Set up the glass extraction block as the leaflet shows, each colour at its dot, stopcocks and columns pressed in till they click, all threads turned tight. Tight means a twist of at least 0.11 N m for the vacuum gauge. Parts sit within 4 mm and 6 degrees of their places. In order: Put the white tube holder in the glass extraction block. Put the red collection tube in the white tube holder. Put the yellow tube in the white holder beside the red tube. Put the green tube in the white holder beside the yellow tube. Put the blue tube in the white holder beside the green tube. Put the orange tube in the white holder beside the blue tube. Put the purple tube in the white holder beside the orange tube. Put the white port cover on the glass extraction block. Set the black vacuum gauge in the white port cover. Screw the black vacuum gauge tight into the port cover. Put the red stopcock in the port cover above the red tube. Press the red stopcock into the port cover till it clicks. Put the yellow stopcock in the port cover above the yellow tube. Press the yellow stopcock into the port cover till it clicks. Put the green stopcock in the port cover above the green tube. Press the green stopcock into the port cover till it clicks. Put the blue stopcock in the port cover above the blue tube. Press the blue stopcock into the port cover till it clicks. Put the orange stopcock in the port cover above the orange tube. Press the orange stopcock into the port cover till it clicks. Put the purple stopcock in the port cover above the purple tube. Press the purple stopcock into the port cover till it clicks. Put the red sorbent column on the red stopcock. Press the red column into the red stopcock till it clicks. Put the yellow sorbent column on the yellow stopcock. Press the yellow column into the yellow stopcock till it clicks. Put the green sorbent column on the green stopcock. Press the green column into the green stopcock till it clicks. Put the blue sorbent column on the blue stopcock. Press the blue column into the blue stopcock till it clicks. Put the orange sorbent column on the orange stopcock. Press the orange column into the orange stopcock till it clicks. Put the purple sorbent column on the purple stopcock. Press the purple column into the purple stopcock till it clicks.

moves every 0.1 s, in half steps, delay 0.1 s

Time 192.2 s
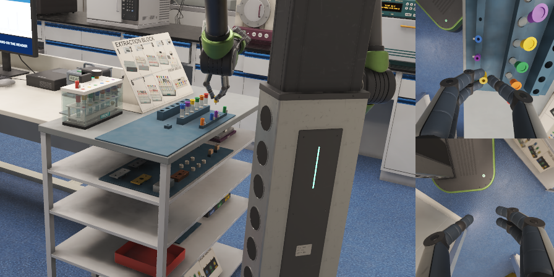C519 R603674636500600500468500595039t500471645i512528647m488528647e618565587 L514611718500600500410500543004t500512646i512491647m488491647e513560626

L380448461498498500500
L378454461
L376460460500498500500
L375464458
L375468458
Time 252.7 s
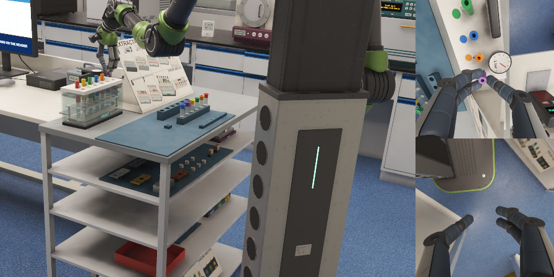C519 R603674636500600500468500595039t500471645i512528647m488528647e618565587 L411592715500600500423500563005t500510645i512489646m488489646e471551633

L502508499
L502510499
L500510498
L500508498
L500510498
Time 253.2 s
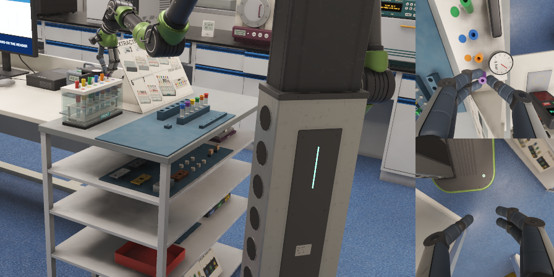C519 R603674636500600500468500595039t500471645i512528647m488528647e618565587 L411594715500600500423500563005t500510645i512489646m488489646e472551633

hold
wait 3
Lt500499500i500501500m500501500
Lt500501500i500501500m500501500
Lt500502500i500498500m500498500
Lt500503500i500497500m500497500
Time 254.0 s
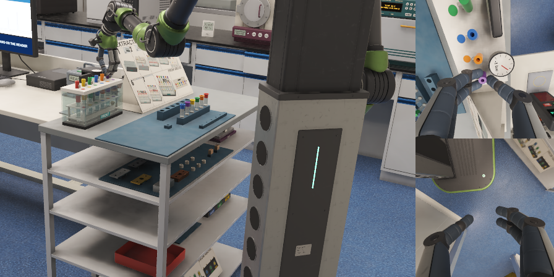C519 R603674636500600500468500595039t500471645i512528647m488528647e618565587 L411595715500600500423500563005t500511646i512488647m488488646e472551632

hold
Lt500503500
hold
hold
L502492499
L503480497
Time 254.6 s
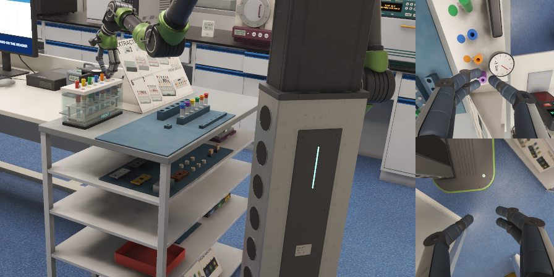C519 R603674636500600500468500595039t500471645i512528647m488528647e618565587 L411595715500600500423500563013t500515646i512486647m488486646e472551632

L505472495500498500500
L511474490
L516482486500496500500
L523490481500494500500
L521494483
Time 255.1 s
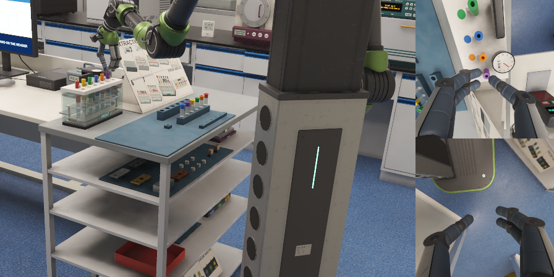C519 R603674636500600500468500595039t500471645i512528647m488528647e618565587 L413591714500600500422500562013t500515646i512486647m488486646e472552632

L515496489502496500500
hold
L503498497
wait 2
L500506498
L502512499500498500500
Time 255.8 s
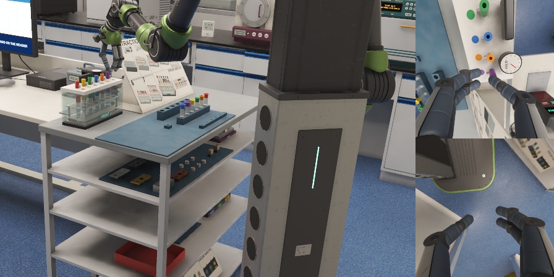C519 R603674636500600500468500595039t500471645i512528647m488528647e618565587 L415591712500600500420500560013t500515646i512486647m488486646e474554630

L502512500500488500500
L503506503500476500500
L503504503500466500500
L505504503500462500500
L503504503498460500500t500502500
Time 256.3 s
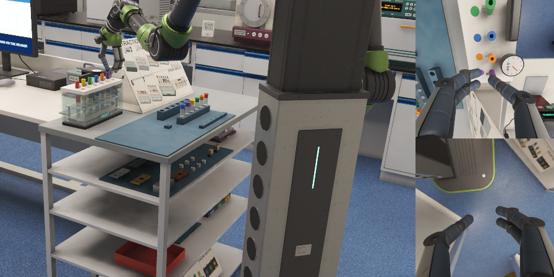C519 R603674636500600500468500595039t500471645i512528647m488528647e618565587 L415592713500600501414500551012t500515645i512486647m488486646e475553631

L503504503498462500500t500502501
L504502501498474500500
L502502499500486500500
Lt500503501
hold
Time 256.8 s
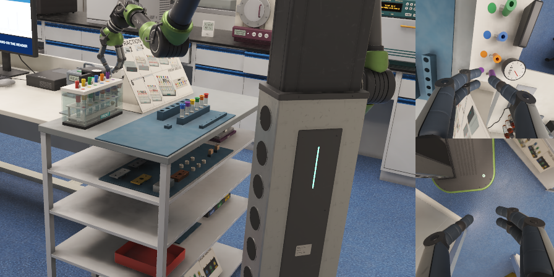C519 R603674636500600500468500595039t500471645i512528647m488528647e618565587 L416592714500600500405500531012t500515645i512486647m488486646e475551634

hold
hold
L501504496500514500500t500502501
L501504494500526500500
L500504494500538500500
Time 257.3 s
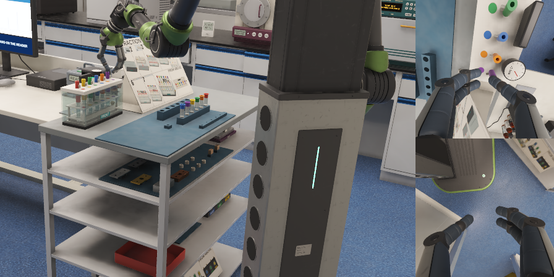C519 R603674636500600500468500595039t500471645i512528647m488528647e618565587 L416592713499600500405499531013t500515645i512486647m488486646e475551634

L500504494499540498500
L498504493499542498500
L498504493500540498500
L499504496500528500500
L501504496
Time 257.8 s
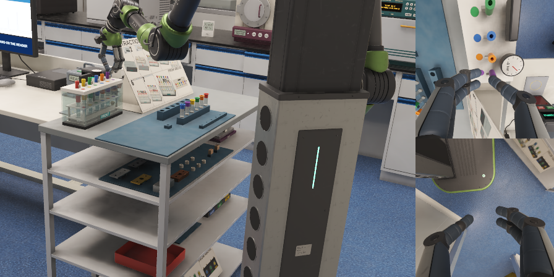C519 R603674636500600500468500595039t500471645i512528647m488528647e618565587 L415592713500600500416500554013t500515645i512486647m488486646e474553630

Lt500503502
hold
hold
L502508499
L502514499
L502520499
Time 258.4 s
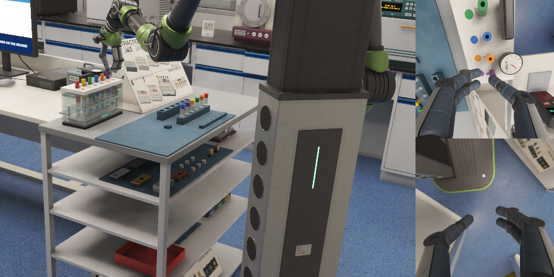C519 R603674636500600500468500595039t500471645i512528647m488528647e618565587 L415592712499600500421499562012t500515646i512486647m488486646e474554630

L503524497t500504501
L503524497
hold
Lt500506502
hold
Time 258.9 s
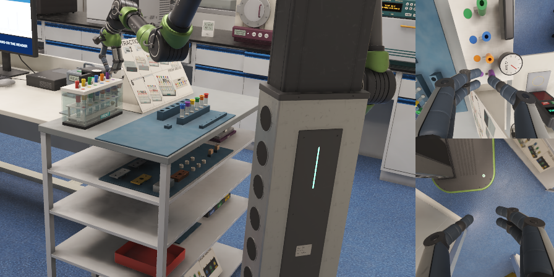C519 R603674636500600500468500595039t500471645i512528647m488528647e618565587 L415593712498600501421498561011t500514644i512486647m488486646e474554630

Lt500507503
L505516497t500512503i500495500m500495500
L509500498t500516503i500493500m500493500
L516480502t500517503i500494500m500494500
L543466511499496498500t500516502
L573458521500492498500t500506500
L607468527500490498500t500495499
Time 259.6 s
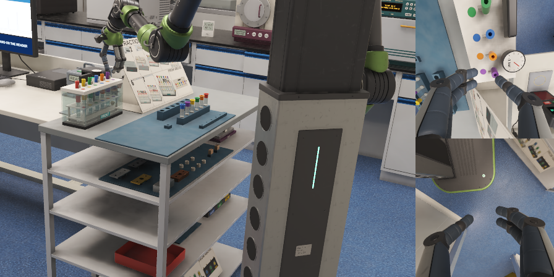C519 R603674636500600500468500595039t500471645i512528647m488528647e618566587 L417591713500600500421500561033t500529647i512479647m488479646e475554630

L626486530500488500500t500492499
L634506532498486500500t500493499
L636518535498486500500
L631526535500486500500
L631532537500486500500t500499500
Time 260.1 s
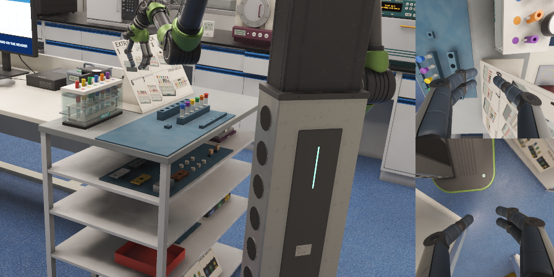C519 R603674636500600500468500595039t500471645i512528647m488528647e618565587 L442588720500600500416500554027t500523646i512479647m488479646e486556632

L629536535500486500500
L630538533500488500500
L630540533500488500500
L630542533500488498500
L627542534500486498500
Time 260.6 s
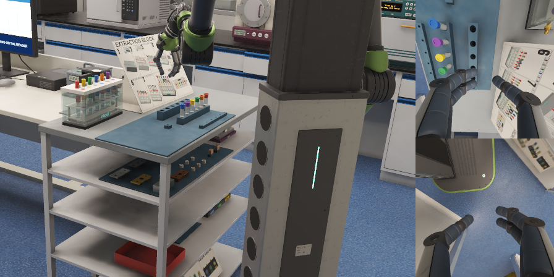C519 R603674636500600500468500595039t500471645i512528647m488528647e618565587 L470596728499600500411500545026t500522646i512479647m488479646e497555635

L625544534500486498500
L624544533500486500500
L618544530500488500500
L597536525500490500500
L572530516
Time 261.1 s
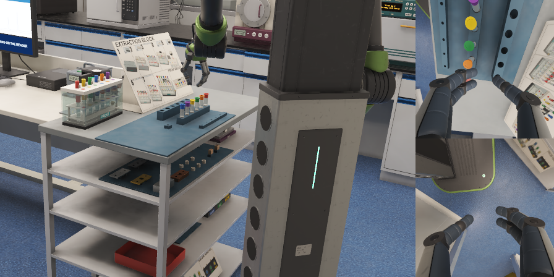C519 R603674636500600500468500595039t500471645i512528647m488528647e618565587 L497606735500600500407500536026t500522646i512479647m488479646e508550643

L539516508
L518508501
L502500499
hold
hold
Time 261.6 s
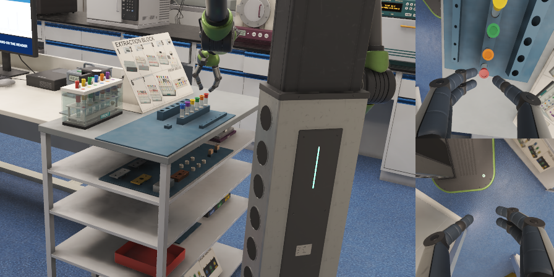C519 R603674636500600500468500595039t500471645i512528647m488528647e618565587 L506610738500600499406500534026t500522646i512479647m488479646e512546647

hold
hold
L497498497
hold
hold
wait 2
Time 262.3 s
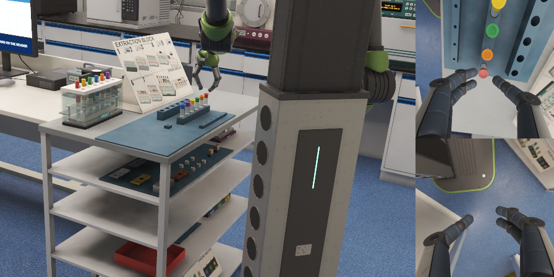C519 R603674636500600500468500595039t500471645i512528647m488528647e618565587 L506610738500600500406500534026t500522646i512479647m488479646e512546647

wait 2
L500516498
L500534498
L500546498
L499546498
L499532498
hold
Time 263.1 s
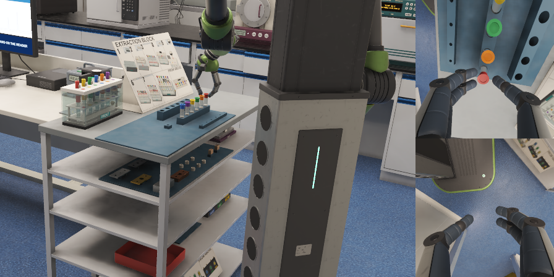C519 R603674636500600500468500595039t500471645i512528647m488528647e618565587 L506616738500600499406500534026t500522646i512479647m488479646e512545648

hold
hold
Lt500495500i500504500m500504500
Li500505500m500505500
Lt500495500i500505500
Lt500495500i500505500m500505500
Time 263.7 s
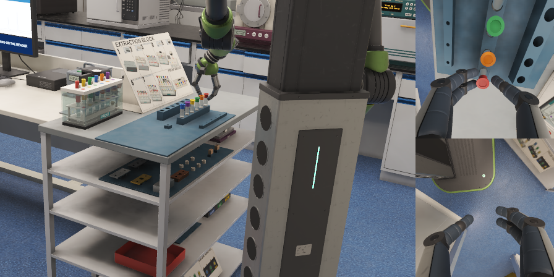C519 R603674636500600500468500595039t500471645i512528647m488528647e618565587 L506619738500600500406500534023t500520646i512480647m488480647e512545648

Lt500495500i500505500m500505500
Lt500495500i500505500m500505500
Lt500495500i500505500m500505500
Lt500499500i500505500m500505500
Lt500498499i500502499m500501499
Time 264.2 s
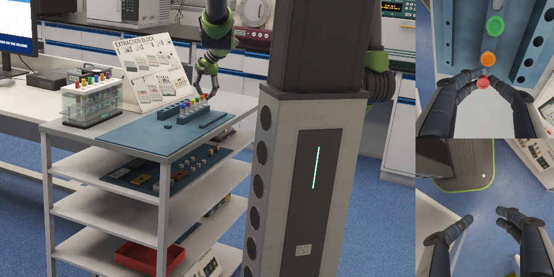C519 R603674636500600500468500595039t500471645i512528647m488528647e618565587 L506619738500600500406500534008t500513646i512488647m488487647e512545648

Lt500496498i500502499m500502499
L499496498t500495498m500501499
L500476498t500494498i500503499m500503499
L499452498i500504499
L499422496
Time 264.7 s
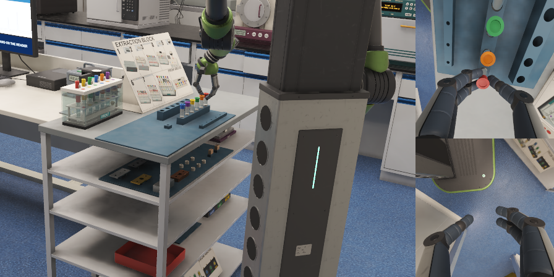C519 R603674636500600500468500595039t500471645i512528647m488528647e618565587 L506618738500600500406500534007t500512646i512488647m488488647e512545648

L492402492
L472396480500498500500
L445402465500498500500
L418418450
L400430439
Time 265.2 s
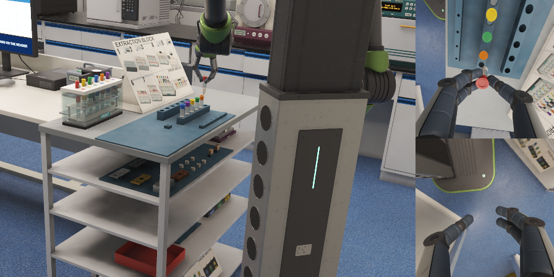C519 R603674636500600500468500595039t500471645i512528647m488528647e618565587 L504601736500600500406500533007t500512645i512488647m488488647e510549644

L389444435
L383454431500498500500
L382464429
L382470429
L382472429
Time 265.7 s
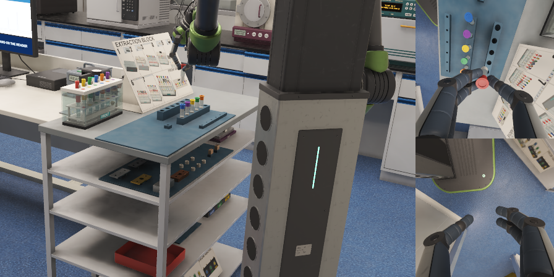C519 R603674636500600500468500595039t500471645i512528647m488528647e618565587 L479587723500600501405500532007t500512645i512488647m488488647e501557634

L382474429t500497499i500505498m500504499
L380478428498498501500
L380480426
L380482428
L380484428
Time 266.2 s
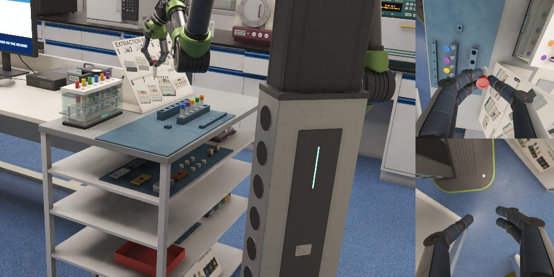C519 R603674636500600500468500595039t500471645i512528647m488528647e618565587 L454582708500600500405500532007t500512646i512489647m488488647e492560626

L380486428500498500500
L380486426
L382486427
L382486429
L382488429500498502500
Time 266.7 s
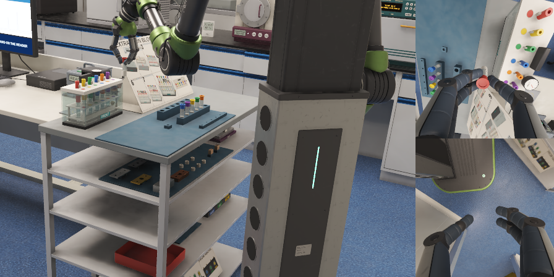C519 R603674636500600500468500595039t500471645i512528647m488528647e618565587 L428579692501600500405501531007t500512646i512489647m488488647e483561620

L380490428
L384492429
L389492433
L409494444
L431496456
